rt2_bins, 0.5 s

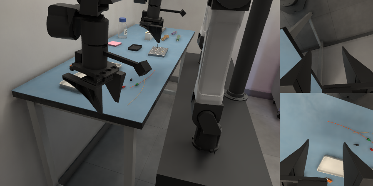R 292 -260 167, 7 1 -100, -11 99 0, 69. L 307 342 156, 7 -1 -100, 28 96 1, 62. Camera 130 760 442, 20 -85 -49, -97 -25 4

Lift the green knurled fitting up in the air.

0 122 128 131 136 112 169 44 137 64 122 117 115 56 82
